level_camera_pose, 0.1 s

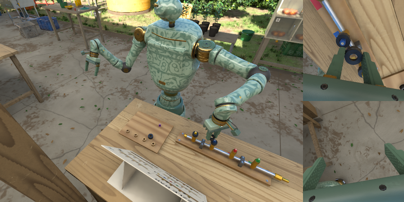R -477 649 1062, -29 88 -39, -80 0 60, 110. L 296 647 455, 0 100 0, -96 0 -29, 31. Base. Camera 791, 0 67 74, 100 0 0
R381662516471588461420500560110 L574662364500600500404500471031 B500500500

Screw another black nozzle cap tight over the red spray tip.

L586662357500600500411500455025
